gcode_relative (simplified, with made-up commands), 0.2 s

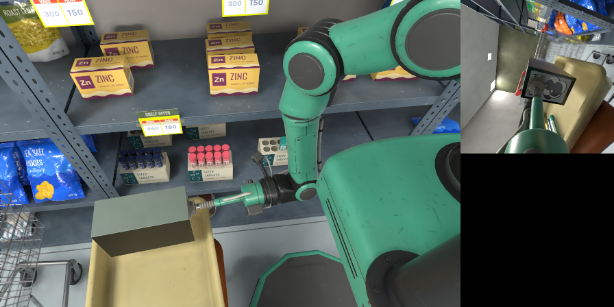R 203 425 902, -9 99 -7, 34 -4 -94, 0. Camera -94 363 1480, 61 -7 -79, -12 -99 0

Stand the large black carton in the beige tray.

G91 G1 X-8.6 Y2.5 Z-30.1 A0.0 B0.1 C2.6 S0.0
